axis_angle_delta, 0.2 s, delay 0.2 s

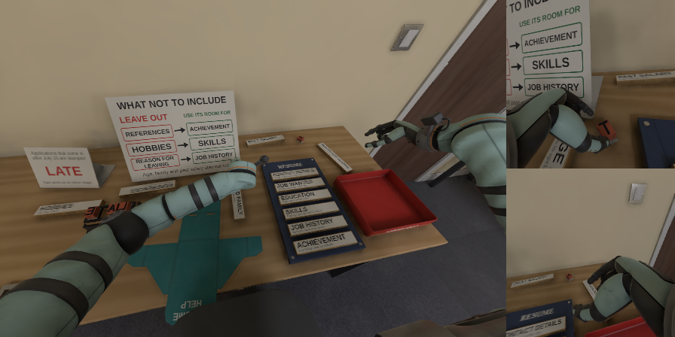R 468 -432 1038, 40 58 -71, 82 -57 -1, 27, tips 13 12 104, 13 66 106, 5 37 62. L 584 -90 842, 32 -46 -83, -83 -56 0, 27, tips 13 -12 105, 12 -66 106, 5 -37 62. Base. Camera 154 -18 1342, 64 -15 -75, -19 -98 3

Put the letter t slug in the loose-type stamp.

right position: 0.0 0.0 0.0; gripper: 2.7; thumb: 0.0 0.0 0.0; index: 0.0 0.0 0.0; middle: 0.0 0.0 0.0
left position: 0.7 -1.2 -1.9; rotation: -0.22 -0.81 -0.54 0.1; gripper: 1.5; thumb: 0.0 -0.7 0.0; index: 0.0 1.0 0.0; middle: 0.0 0.0 0.0
